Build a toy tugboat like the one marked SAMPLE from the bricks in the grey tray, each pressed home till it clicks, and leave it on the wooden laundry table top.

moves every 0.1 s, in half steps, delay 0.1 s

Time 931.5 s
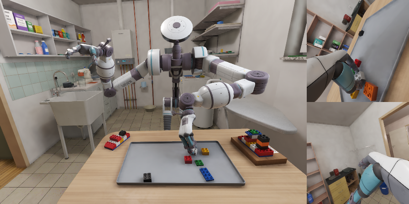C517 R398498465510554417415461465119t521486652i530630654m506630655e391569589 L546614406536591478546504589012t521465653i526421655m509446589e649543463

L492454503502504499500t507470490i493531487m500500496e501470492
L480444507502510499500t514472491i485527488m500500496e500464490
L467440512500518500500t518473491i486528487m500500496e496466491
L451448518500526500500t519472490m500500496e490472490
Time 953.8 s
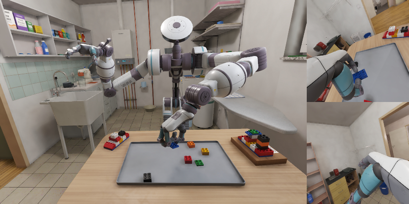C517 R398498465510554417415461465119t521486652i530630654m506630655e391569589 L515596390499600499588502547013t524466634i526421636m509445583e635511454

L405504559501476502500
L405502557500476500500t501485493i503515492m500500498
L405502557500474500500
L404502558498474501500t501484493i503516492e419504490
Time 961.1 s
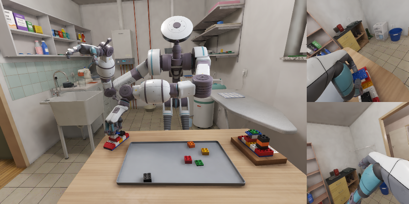C517 R398497466510554416415461465119t521486652i530630654m506630655e391569589 L439605436494600501539501592011t523466635i527425630m509444579e568544458

L499534498499500498500
L499534498
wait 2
L499530498
L499526498
L499522498
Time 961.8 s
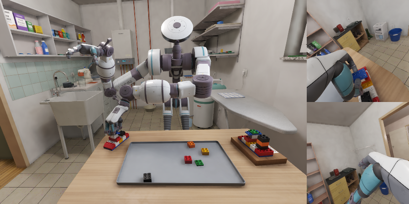C517 R399497466510554416415461465119t521486652i530630654m506630655e391569589 L439605436493600501540501592011t523466635i527425629m509444579e568545458

L499518498
hold
L499518498
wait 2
L499514498
L500510500
L500506500
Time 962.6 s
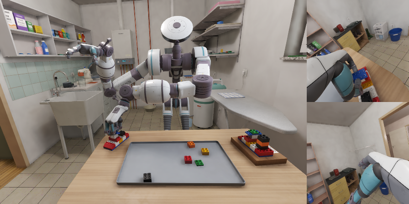C517 R398497466510554416415461465119t521486652i530630654m506630655e391569589 L439605436494600501539501592011t523466635i527426630m509444579e568545458

L500504500
Le499494498
hold
hold
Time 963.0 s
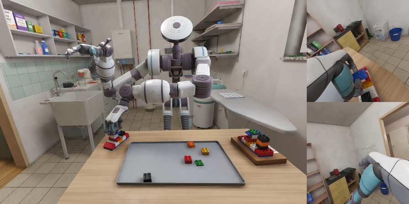C517 R398497465510554417415461465119t521486652i530630654m506630655e391569589 L439605436494600501539501592011t523466636i527426630m509444579e568544458

L500500500
L500494500
L499494498
L498498497
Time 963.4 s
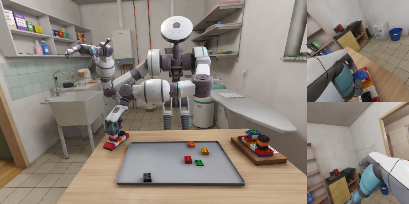C517 R398497465510554417415461465119t521486652i530630654m506630655e391569589 L439604436494600501539501592011t524467636i527427630m509444579e568544458

L498502497
L498502497
L499506498
L499510498
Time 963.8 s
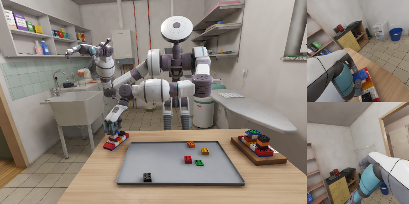C517 R398497465510554417415461465119t521486652i530630654m506630655e391569589 L438604435494600501539502592011t524467636i527427630m509444579e568543458

L500512500
L500514500500500497500
L500518500
L502522499
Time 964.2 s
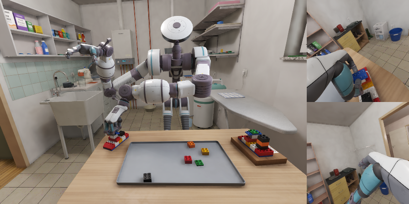C517 R398497466510554417415461465119t521486652i530630654m506630655e391569589 L438605435494600501539501592011t524467636i527427630m509444579e567544458

L500526497
L500530497
L500532497
L500532497499500498500
